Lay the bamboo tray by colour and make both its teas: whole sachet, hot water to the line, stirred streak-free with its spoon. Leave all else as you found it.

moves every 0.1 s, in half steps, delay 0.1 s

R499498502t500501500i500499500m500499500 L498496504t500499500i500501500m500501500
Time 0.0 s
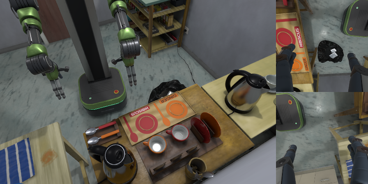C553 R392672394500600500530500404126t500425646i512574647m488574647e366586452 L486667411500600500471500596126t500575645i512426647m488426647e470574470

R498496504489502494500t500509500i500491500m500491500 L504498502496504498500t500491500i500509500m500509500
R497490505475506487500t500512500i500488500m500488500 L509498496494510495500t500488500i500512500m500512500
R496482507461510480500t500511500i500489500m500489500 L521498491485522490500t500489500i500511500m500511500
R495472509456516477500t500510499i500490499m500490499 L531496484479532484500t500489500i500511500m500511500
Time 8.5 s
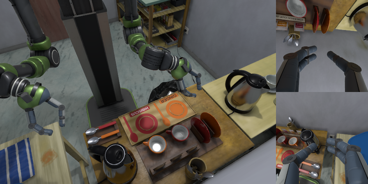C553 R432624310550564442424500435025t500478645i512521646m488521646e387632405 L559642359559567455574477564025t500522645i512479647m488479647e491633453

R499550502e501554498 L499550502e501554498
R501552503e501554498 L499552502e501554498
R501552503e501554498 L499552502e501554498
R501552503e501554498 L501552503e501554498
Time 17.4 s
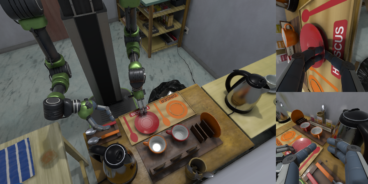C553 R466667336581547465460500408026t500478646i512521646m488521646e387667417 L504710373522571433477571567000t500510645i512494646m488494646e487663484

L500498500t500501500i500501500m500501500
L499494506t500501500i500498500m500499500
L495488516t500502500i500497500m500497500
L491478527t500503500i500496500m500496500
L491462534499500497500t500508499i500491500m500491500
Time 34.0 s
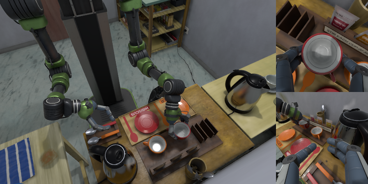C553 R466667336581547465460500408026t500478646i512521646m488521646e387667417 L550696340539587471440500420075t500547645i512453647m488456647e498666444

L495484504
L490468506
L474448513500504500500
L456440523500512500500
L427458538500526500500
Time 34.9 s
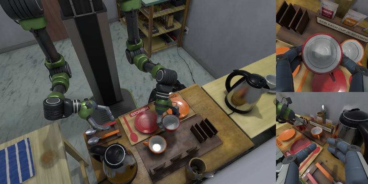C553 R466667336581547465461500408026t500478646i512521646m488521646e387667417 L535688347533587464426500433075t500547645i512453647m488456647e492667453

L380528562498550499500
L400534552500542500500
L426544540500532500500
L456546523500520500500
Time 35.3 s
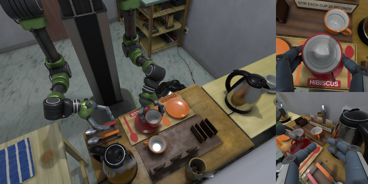C553 R466667336581547465460500408026t500478646i512521646m488521646e387667417 L515693357522587455410501457075t500547645i512453647m488456647e486666467

L480544511
L494536506
L498526503
L499514502
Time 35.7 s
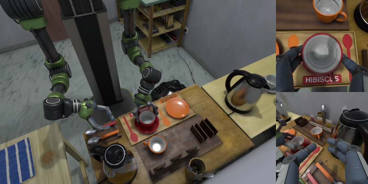C553 R466667336581547465460500408026t500478646i512521646m488521646e387667417 L509701360518587454406501465075t500547645i512453647m488456647e484666472

hold
hold
hold
Lt500482499i500516499m500515499
Lt500494500i500505500m500505500
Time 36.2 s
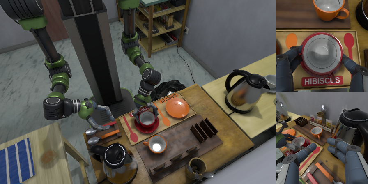C553 R466667336581547465460500408026t500478646i512521646m488521646e387667417 L509703360518587454406501465075t500547645i512453647m488456647e484666472

Lt500501500i500499500m500499500
Lt500502500i500498500m500498500
Lt500503500i500497500m500497500
Lt500504500i500496500m500496500
Lt500511500i500489500m500487500
Lt500518500i500481500m500480500
Lt500516500i500485500m500482500
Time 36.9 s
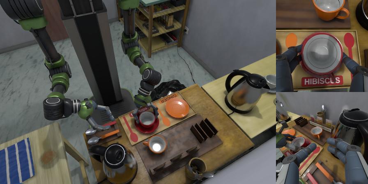C553 R466667336581547465460500408026t500478646i512521646m488521646e387667417 L509703360518587454406501465088t500553645i512447647m488450647e484666472

hold
hold
hold
hold
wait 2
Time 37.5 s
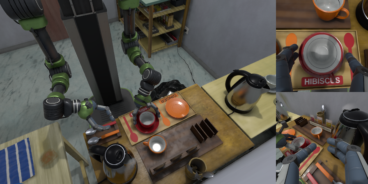C553 R466667336581547465460500408026t500478646i512521646m488521646e387667417 L509703360518587454406501465120t500569645i512433647m488432647e484666472

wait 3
L501498503
L501484503498500499500
L500468500497500498500
L499440497494498499500
L504424486492494498500
L514434448495480497500
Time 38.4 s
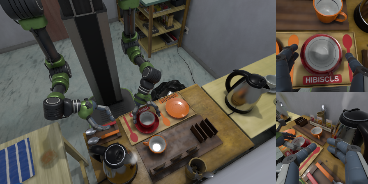C553 R466667336581547465460500408026t500478646i512521646m488521646e387667417 L509698360519586452407501464120t500569645i512433647m488432647e484666472

L523458405499464497500
L528478373502450501500
L533488361502444504500
L534500374501446505500
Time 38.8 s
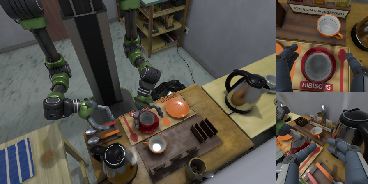C553 R466667336581547465460500408026t500478646i512521646m488521646e387667417 L513690348527585455414501449120t500569645i512433647m488432647e489667461

L535510393501450505500
L530516420502460504500
L523516444502470504500
L515510470
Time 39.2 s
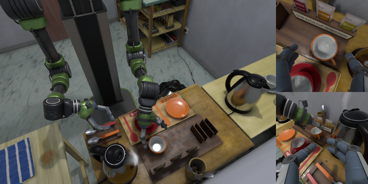C553 R466667336581547465460500408026t500478646i512521646m488521646e387667417 L519691328536587466432500426120t500569645i512433647m488432647e493665442

L508506486
hold
hold
L499498502
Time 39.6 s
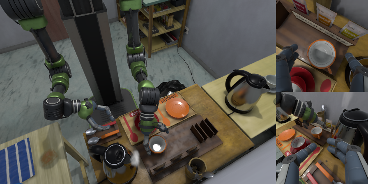C553 R466667336581547465460500408026t500478646i512521646m488521646e387667417 L521693324538588470438500422120t500569645i512433647m488432647e494665437

hold
L499504502t500491500i500508500m500508500
L498516503500498500500t500488500i500511500m500511500
L498532503t500488500i500511500m500511500
L496546502t500488500i500511500m500510500
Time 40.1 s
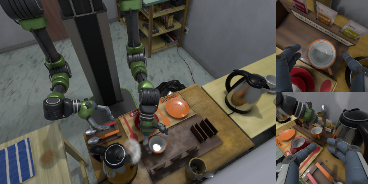C553 R466667336581547465460500408026t500478646i512521646m488521646e387667417 L521694324538588470438500421102t500560646i512441647m488441647e494665437

L496552502500498500500t500488500i500511500m500511500
L496548502t500488500i500511500m500511500
L498534503t500499500i500499500m500499500
Lt500494500i500505500m500502500
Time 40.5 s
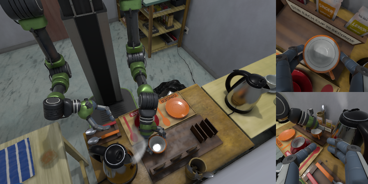C553 R466667336581547465460500408026t500478646i512521646m488521646e387667417 L520702324538588471439500421081t500549645i512450647m488452647e494665439

L499508502t500485499i500512500m500508500
Lt500476497i500519499m500518499
Li500519499
Lt500477496i500523498m500518498
hold
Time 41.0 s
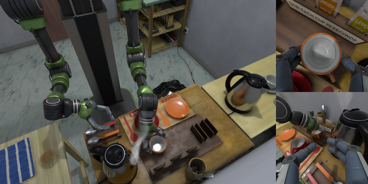C553 R466667336581547465460500408026t500478646i512521646m488521646e387667417 L520704324538588471439500421075t500544645i512451647m488454647e493665439

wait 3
L501490503
L501476503
L499462502
L499454502
L499460502
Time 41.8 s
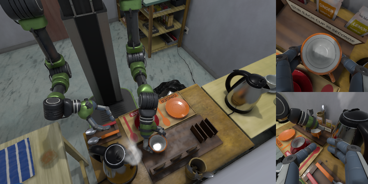C553 R466667336581547465460500408026t500478646i512521646m488521646e387667417 L520701325538588471439500421075t500544645i512451647m488454647e494665439

L499474502
L499484502
L499492502
hold
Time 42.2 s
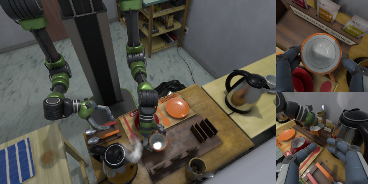C553 R466667336581547465460500408026t500478646i512521646m488521646e387667417 L520696325538588471439500421075t500544645i512451647m488454647e494665438

hold
L501482505
L505464512
L517444531500504500500
L530438552500510500500
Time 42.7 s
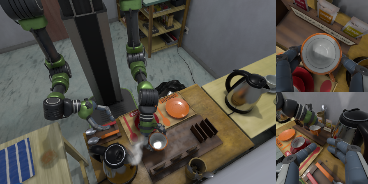C553 R466667336581547465460500408026t500478646i512521646m488521646e387667417 L520694325538588470439500421075t500544645i512451647m488454647e494665438

L550458585500520500500
L566484613498530499500
L576506631498536499500
L578514636498538499500
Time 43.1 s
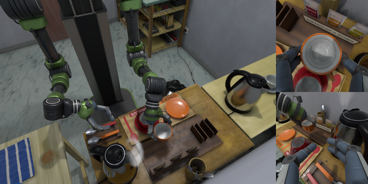C553 R466667336581547465461500408026t500478646i512521646m488521646e387667417 L527687337535588467432500427075t500544645i512451647m488454647e494666446

L578518636500538500500
L578518636501538498500
L579520634501538498500
L577520633501538498500
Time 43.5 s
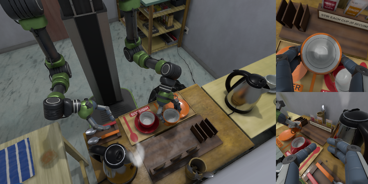C553 R466667336581547465461500408026t500478646i512521646m488521646e387667417 L540690359527587459417499444075t500544645i512451647m488454647e490667457

L569526619500534500500
L556534598500528500500
L537542563
L519548532503508499500
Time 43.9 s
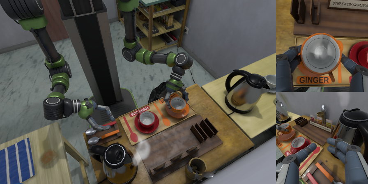C553 R466667336581547465461500408026t500478646i512521646m488521646e387667417 L552694379518587453408499462075t500544645i512451647m488454647e489667458

L505542512
L500532504
L499516502
hold
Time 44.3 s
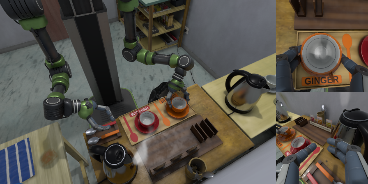C553 R466667336581547465460500408026t500478646i512521646m488521646e387667417 L554702383517587453406500465075t500544645i512451647m488454647e488667458

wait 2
L499500502t500488500i500512500m500509500
Lt500499500i500500501m500500501
Lt500501500i500498500m500499500
Lt500502500i500497500m500497500
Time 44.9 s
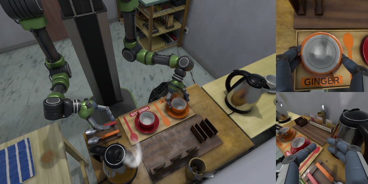C553 R466667336581547465460500408026t500478646i512521646m488521646e387667417 L554703383517587454406500465077t500546645i512450647m488453647e488667458

Lt500503500i500497500m500497500
Lt500510500i500493500m500492500
Lt500513500i500491500m500491500
Lt500510500i500495499
hold
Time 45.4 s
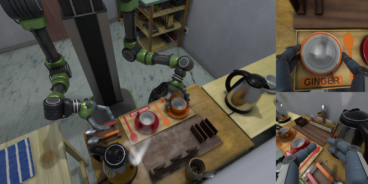C553 R466667336581547465460500408026t500478646i512521646m488521646e387667417 L554703383517587454406500465097t500557645i512442647m488445647e488667458

Lt500501500
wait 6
L499492502498500499500
L499480502
L499464502495500497500
L497446501494500499500
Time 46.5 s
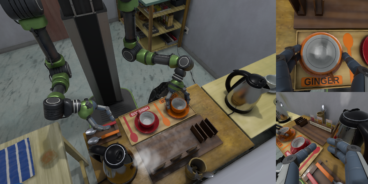C553 R466667336581547465460500408026t500478646i512521646m488521646e387667417 L554702383517587453406500465100t500559645i512442646m488443647e488667458

L497440501492500498500
L499444502494500499500
L499460502
L499478502
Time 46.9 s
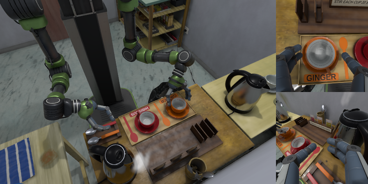C553 R466667336581547465460500408026t500478646i512521646m488521646e387667417 L554693383518585450406500465100t500559645i512442646m488443647e488667458

L499492502498500499500
hold
L499498502
hold
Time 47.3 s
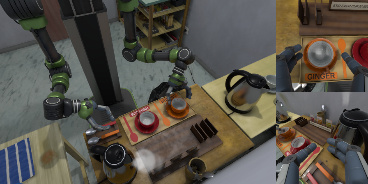C553 R466667336581547465460500408026t500478646i512521646m488521646e387667417 L554690383519584449406500465100t500559645i512442646m488443647e488667458

hold
hold
L500496488496504495500t500491500i500510500m500507499
L501494475490506489500t500487500i500513500m500511499
L502492462483512485500t500487500i500513500m500511499
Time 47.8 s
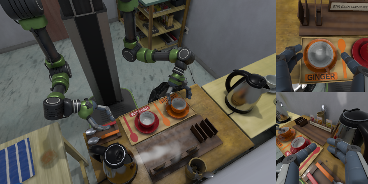C553 R466667336581547465460500408026t500478646i512521646m488521646e387667417 L555690382519583448406500466092t500555645i512446646m488446647e488667458

L502492453481514482500t500487500i500513500m500512500
L503492448481518482500t500487500i500513500m500513500
L505490445482522480500t500488500i500512500m500513500
L506488439482528480500t500488500i500512500m500512500
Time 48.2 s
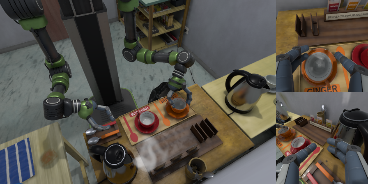C553 R466667336581547465460500408026t500478646i512521646m488521646e387667417 L555689374522575438404507474060t500539645i512462646m488461646e489667458

L506486434480532479500t500488500i500512500m500512500
L506486430480534479500t500488500i500511500m500512500
L508486428480534479500t500490500i500511500m500511500
L507486425480536479500t500495500i500504500m500504500
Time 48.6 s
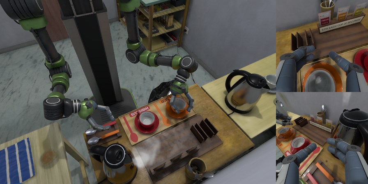C553 R466667336581547465460500408026t500478646i512521646m488521646e387667417 L556687362518565427402517490033t500525645i512475646m488475646e494667454

L508486423480536479500t500497500i500504500m500504500
L509486422480536479500t500497499m500502500
L509486422481536482500t500491497i500507498m500507498
L509486422481534482500t500497500i500502500m500501500
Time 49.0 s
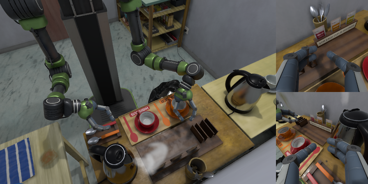C553 R466667336581547465460500408026t500478646i512521646m488521646e387667417 L558684349509555417404528508023t500520645i512480646m488479646e502666448

L510486420480534483500t500492497i500506498m500506498
L513486422480534486500t500505502i500498501m500499501
L519486423482532487500
L521490429484532491500t500506502
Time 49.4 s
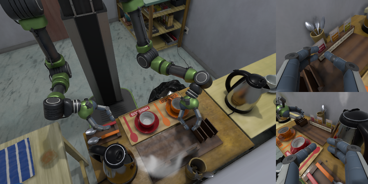C553 R466667336581547465460500408026t500478646i512521646m488521646e387667417 L560682335496545411411538523016t500516644i512483645m488483645e512662439

L524494435486530492500
L523502444490528497500
L522510455496526500500
L516516468502524501500
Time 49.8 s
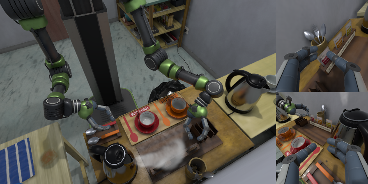C553 R466667336581547465460500408026t500478646i512521646m488521646e387667417 L563682324482538409417544535021t500520645i512481646m488482646e523656428

L510518478503520502500
L507520488505516503500
L503520495505512503500
L501514498
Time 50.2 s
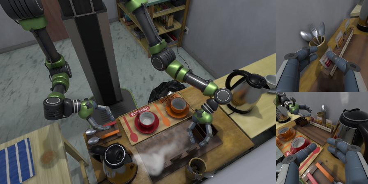C553 R466667336581547465460500408026t500478646i512521646m488521646e387667417 L565685320471539413421542545022t500520645i512481646m488482646e531649420

L499506502503504499500
hold
hold
L497498501
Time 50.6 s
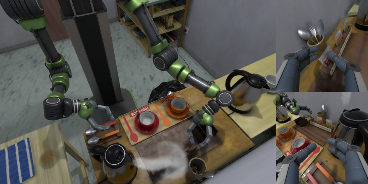C553 R466667336581547465460500408026t500478646i512521646m488521646e387667417 L565687320469540414422541548022t500520645i512481646m488482646e533646418

hold
L497504501502502501500t500498500i500501500m500501500
L499514502502504501500t500492497i500506498m500506498
L501526503503506502500t500497499i500502500m500502500
L501534503503506502500t500491497i500507498m500507498
